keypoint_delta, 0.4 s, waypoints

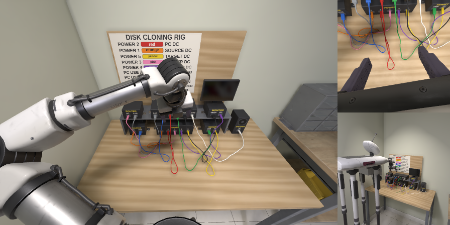R 28 319 386, 8 91 41, 98 -15 14, 85. Base. Camera 664, 0 61 79, 100 0 0

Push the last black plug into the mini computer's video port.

done
